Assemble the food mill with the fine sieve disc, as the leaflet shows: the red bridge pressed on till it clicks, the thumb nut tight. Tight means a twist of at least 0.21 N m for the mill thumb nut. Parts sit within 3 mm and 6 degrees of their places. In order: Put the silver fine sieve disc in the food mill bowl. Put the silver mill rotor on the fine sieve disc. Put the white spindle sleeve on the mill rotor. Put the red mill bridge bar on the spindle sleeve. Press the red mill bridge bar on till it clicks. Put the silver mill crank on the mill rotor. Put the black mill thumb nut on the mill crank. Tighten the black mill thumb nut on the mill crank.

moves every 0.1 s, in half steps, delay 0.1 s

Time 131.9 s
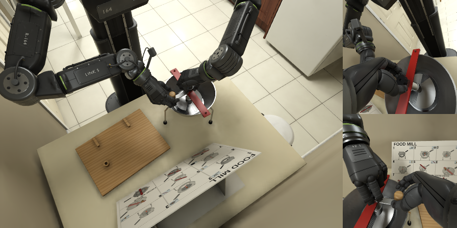C562 R501668364563575522533500406029t512519604i520560606m505560605r491534555l482533550e398627346 L515668374500600500598500480021t511478605i520444605m505444605r491465547l482465543e559613436

L499498502500450500500t500501500m500499500
L499500502500408500500t500501500i500498500m500498500e535480562
L499500502500374500500t500502500i500498500m500498500
L501498504498360499500t500503500i500497500m500497500
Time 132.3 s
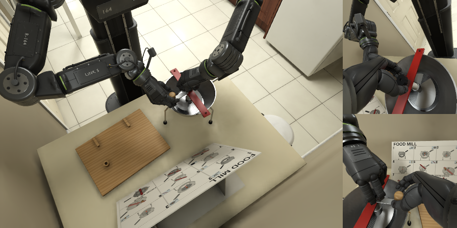C562 R501668364563575522533500406028t512519604i520560606m505560605r491534555l482533550e397627346 L515668374501600501600499509025t511480605i520442605m505443605r491465547l482465543e563610443

L499496504498362501500e528448562
L497496503497370503500
L495496503497378503500e507452521
L493496502497382503500
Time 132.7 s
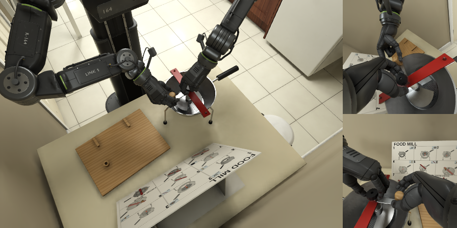C562 R501668364563575522533500406028t512519604i520560606m505560605r491534555l482533550e397627346 L516669374502600501573497569030t511482605i520439606m505440606r491465547l482465543e567604450

L494496500496378501500r500500502l500501501
L496496499496370501500t501500500r500501503l500502504
L499494498494370500500l500501503e483536456
L499492498494402500500t501499500m501500500r500501505l501501505
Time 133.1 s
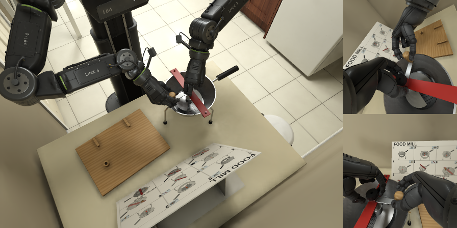C562 R501668364563575522533500406028t512519604i520560606m505560605r491534555l482533550e397628346 L515669374501600503516497599030t512482605i520439606m505440606r491465549l481466544e567603451

hold
Li500501500
Lr500500502
Ll500500501
